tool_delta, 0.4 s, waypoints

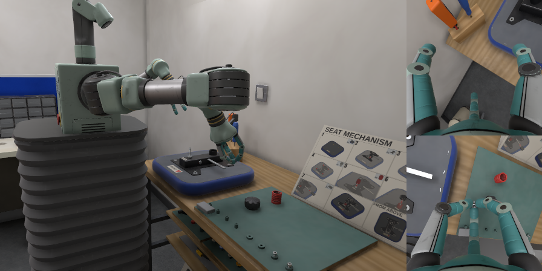R 118 319 969, 43 89 17, 33 2 -94, 6, tips 0 -11 146, 10 6 145, -9 5 146. L -83 213 1502, 59 81 -3, -4 -1 -100, 142, tips 0 82 147, 71 -41 147, -71 -41 147. Base. Camera 479, 1 24 97, 100 -3 0

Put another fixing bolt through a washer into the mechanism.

R474336456524489505494t500508496i491495495m509494495 L500500500500500500500 B500500500
